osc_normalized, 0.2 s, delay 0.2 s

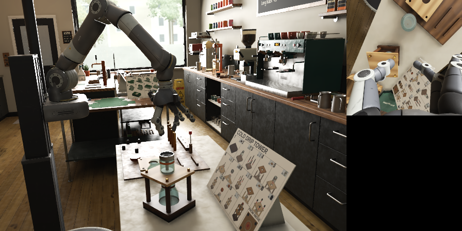R 467 -389 1071, 2 1 -100, 90 44 2, 49, tips 0 -38 176, 30 120 161, 0 35 178, -30 125 157. Base. Camera 119 -1527 1427, 30 92 -25, 95 -32 -4

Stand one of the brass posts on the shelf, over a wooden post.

[0.107, 0.277, -0.034, 0.000, 0.000, 0.000, 0.64, 0.000, 0.000, 0.000, 0.000, 0.000, 0.000, 0.000, 0.000, 0.000, 0.000, 0.000, 0.000, 0.000, 0.000, 0.000]
